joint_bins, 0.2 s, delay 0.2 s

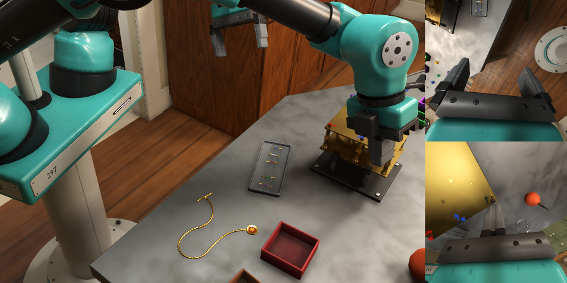R joints -21 57 70 -39 53 161, 802 -45 113, 28 -11 -95, 83 -47 30, 0. L joints -13 13 135 2 10 94, 469 172 142, 37 -40 -84, -92 -4 -38, 94. Camera 738 -625 564, -30 71 -64, 92 39 1

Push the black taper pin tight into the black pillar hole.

128 122 139 120 125 125 22 128 128 128 128 128 128 255
